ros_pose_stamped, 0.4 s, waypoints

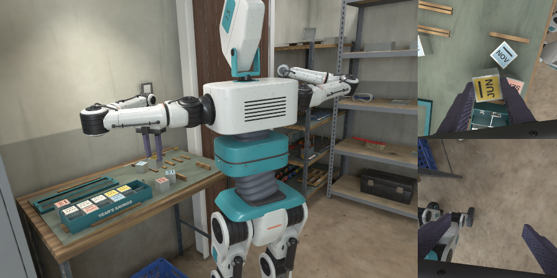R 288 -330 219, 0 0 -100, 0 -100 0, 128. L 299 343 143, 0 -2 -100, -73 -68 1, 46. Base. Camera -864 523 566, 89 -34 -29, -37 -93 -6
right_pose: {position: {x: 0.2884, y: -0.3300, z: 0.2189}, orientation: {x: -1.000, y: 0.000, z: 0.000, w: 0.001}}
right_gripper: {position: 0.1280}
left_pose: {position: {x: 0.2993, y: 0.3427, z: 0.1433}, orientation: {x: 0.917, y: -0.399, z: 0.003, w: 0.007}}
left_gripper: {position: 0.0462}
base: {forward: 0.0000, left: 0.0000, turn_left: 0.000}

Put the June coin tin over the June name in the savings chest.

right_pose: {position: {x: 0.2883, y: -0.3302, z: 0.2189}, orientation: {x: -1.000, y: 0.000, z: 0.000, w: 0.000}}
left_pose: {position: {x: 0.2425, y: 0.4475, z: 0.1423}, orientation: {x: 0.837, y: -0.547, z: -0.001, w: 0.002}}
left_gripper: {position: 0.0372}
